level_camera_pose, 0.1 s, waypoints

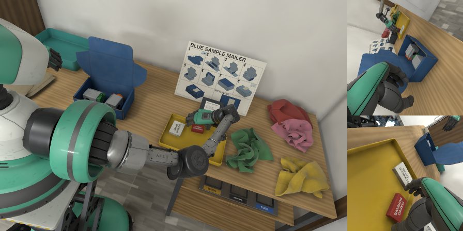R 234 819 665, 5 94 34, -99 -1 17, 84, tips 15 -3 124, 21 97 125, 4 97 125, -13 97 122, -28 97 106. L -467 665 813, 13 88 46, -97 0 26, 31, tips 15 -24 124, 21 -70 125, 4 -70 125, -13 -70 122, -27 -72 109. Base. Camera 854, 10 75 66, 99 -14 0
R558705416505594534401499517084t500500500i500500500m500500500r500500500l500500500 L383666453513588546403500526031t500500500i500500500m500500500r500500500l500500500 B500500500

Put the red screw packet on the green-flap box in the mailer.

R559709416506594534402500517084i500499500m500499500l500501500 L383666453512588545403501526031r500501500
